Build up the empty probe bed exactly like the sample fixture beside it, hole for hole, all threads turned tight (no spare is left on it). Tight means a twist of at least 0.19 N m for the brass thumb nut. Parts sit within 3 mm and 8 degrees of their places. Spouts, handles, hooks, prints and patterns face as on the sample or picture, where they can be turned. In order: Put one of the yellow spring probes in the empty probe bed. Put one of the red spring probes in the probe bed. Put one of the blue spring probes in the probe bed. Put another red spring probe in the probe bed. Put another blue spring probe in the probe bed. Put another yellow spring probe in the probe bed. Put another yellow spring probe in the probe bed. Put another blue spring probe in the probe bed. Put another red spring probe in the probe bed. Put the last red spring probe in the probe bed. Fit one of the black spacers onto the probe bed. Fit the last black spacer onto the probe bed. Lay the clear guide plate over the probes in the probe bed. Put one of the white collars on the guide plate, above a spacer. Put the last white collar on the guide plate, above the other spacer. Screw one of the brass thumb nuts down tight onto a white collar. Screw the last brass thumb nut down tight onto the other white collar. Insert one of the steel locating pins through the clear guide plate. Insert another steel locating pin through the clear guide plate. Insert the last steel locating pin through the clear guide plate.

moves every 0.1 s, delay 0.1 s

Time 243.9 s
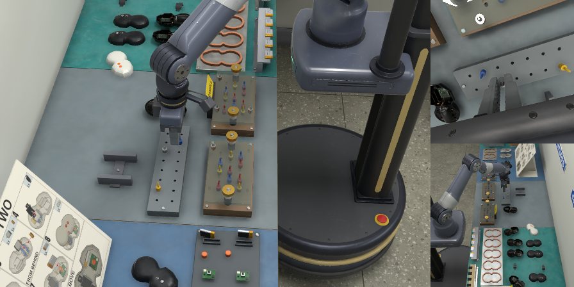C547 R475753491500600500492500400010e529645534

R529499460
R525499465
R521499470
R518500475
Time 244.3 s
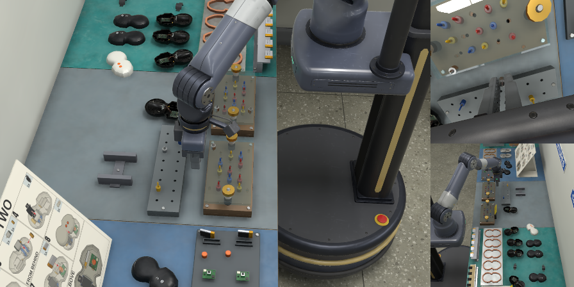C547 R487753472500600500492500400010e535648525

R515500480
R511501486
R507503491
R503504497
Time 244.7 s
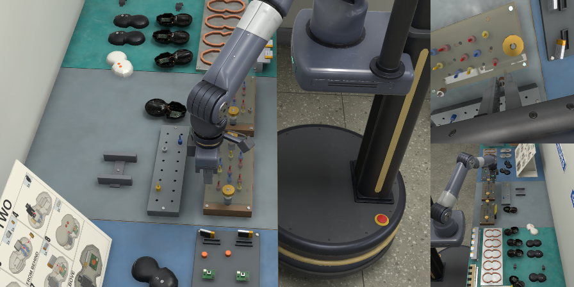C547 R495753461500600500492500400010e538651520

hold
R500500501
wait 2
R499500501
hold
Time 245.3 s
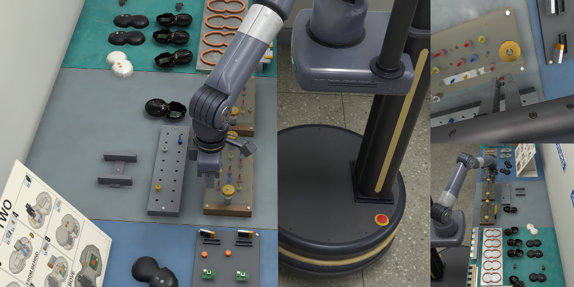C547 R496755460500600500492500400010e538652519

R499501501
R500501501
R500503501
R500504501
